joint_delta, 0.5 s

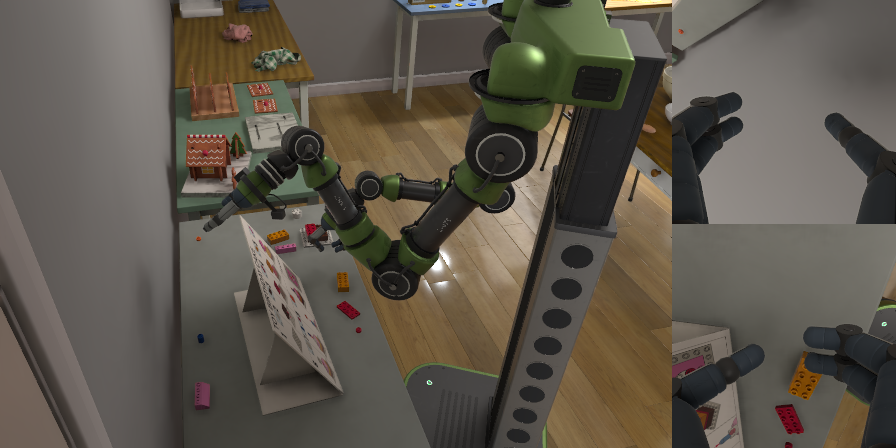R joints -16 -9 107 21 -50 147, 494 -71 813, 21 7 -98, -73 -65 -20, 30, tips 0 -24 130, 12 23 130, -12 23 130. L joints 0 20 129 -40 -97 -102, 617 291 1159, 71 0 -71, 6 100 6, 70, tips 0 44 145, 12 -43 146, -12 -43 146. Torso joints 639. Base. Camera 115 1151 1843, 23 -78 -59, -96 -28 0

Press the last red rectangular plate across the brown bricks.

R319508483432470591500t500500500i500500500m500500500 L500500500500500500501t500500500i500500500m500500500 B500500500
